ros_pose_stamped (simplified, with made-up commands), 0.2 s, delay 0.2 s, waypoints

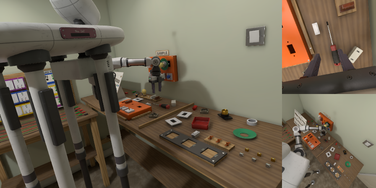R 713 -63 132, 4 10 -99, 91 -41 0, 48. Base. Camera -395 -673 465, 80 54 -26, 53 -84 -13
pose: {position: {x: 0.7127, y: -0.0632, z: 0.1324}, orientation: {x: -0.840, y: -0.540, z: -0.045, w: 0.030}}
gripper: {position: 0.0479}
base: {forward: 0.0000, left: 0.0000, turn_left: 0.000}

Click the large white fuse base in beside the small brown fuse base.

pose: {position: {x: 0.7578, y: -0.1530, z: 0.0924}, orientation: {x: -0.964, y: -0.259, z: -0.065, w: 0.018}}
base: {forward: -0.0004, left: 0.0003, turn_left: 0.000}
